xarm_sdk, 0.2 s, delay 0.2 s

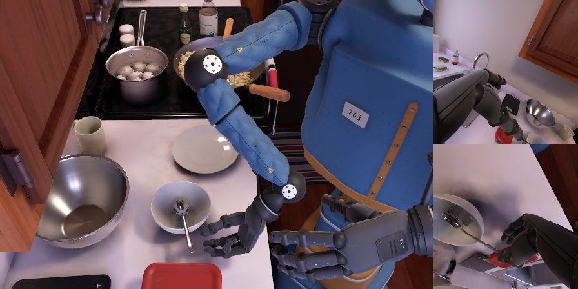R 506 -146 84, 84 -52 -13, 0 24 -97, 24, tips 17 26 124, 25 67 125, 6 67 125, -13 40 66. L 529 77 406, 2 -87 -49, -100 2 -9, 96, tips 17 13 122, 29 -106 124, 6 -107 125, -18 -107 121. Camera 864 223 909, -51 -49 -71, -70 72 0
right.set_servo_cartesian([505.7, -146.5, 83.6, -97.7, 11.8, -123.2])
right.set_gripper_position(213)
right.move_thumb(16.9, 26.3, 123.7)
right.move_index(25.3, 66.7, 125.2)
right.move_middle(5.6, 67.1, 124.6)
right.move_ring(-13.1, 39.8, 66.2)
left.set_servo_cartesian([529.0, 76.6, 405.9, -169.7, -60.3, -100.2])
left.set_gripper_position(850)
left.move_thumb(16.8, 12.6, 122.0)
left.move_index(29.1, -105.9, 123.5)
left.move_middle(5.6, -106.9, 124.6)
left.move_ring(-18.0, -107.0, 121.0)

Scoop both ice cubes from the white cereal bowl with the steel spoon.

right.set_servo_cartesian([512.3, -151.5, 82.2, -97.7, 11.8, -123.2])
right.set_gripper_position(210)
right.move_thumb(17.0, 26.3, 123.7)
right.move_index(25.1, 66.1, 125.2)
right.move_middle(5.6, 66.9, 124.5)
right.move_ring(-13.2, 39.9, 65.9)
